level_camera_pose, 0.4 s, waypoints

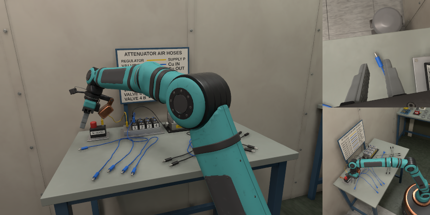R -369 258 795, -38 91 -14, -33 0 94, 24. Camera 380, -1 24 97, 100 4 0
R408565449462591486467500594024

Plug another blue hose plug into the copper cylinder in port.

R407583449451582471449500586024
